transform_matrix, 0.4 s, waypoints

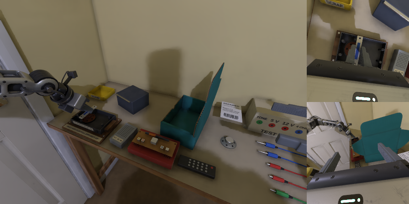R 444 -113 229, 8 99 -9, 100 -8 -2, 110. L 416 491 69, 51 2 -86, 4 -100 0, 16. Base. Head 26 36. Camera 119 38 446, 73 36 -59, 44 -90 0
right matrix: 0.027 0.996 0.082 0.444 0.087 -0.084 0.993 -0.113 0.996 -0.020 -0.089 0.229; gripper: 0.110
left matrix: 0.857 0.037 0.514 0.416 0.031 -0.999 0.019 0.491 0.514 0.000 -0.858 0.069; gripper: 0.016
base: 0.000 0.000 0.000
head: 0.455 0.629

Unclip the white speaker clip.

right matrix: 0.027 0.996 0.082 0.445 0.087 -0.084 0.993 -0.113 0.996 -0.020 -0.089 0.229
left matrix: 0.858 0.036 0.513 0.417 0.032 -0.999 0.016 0.443 0.513 0.002 -0.858 0.039; gripper: 0.000
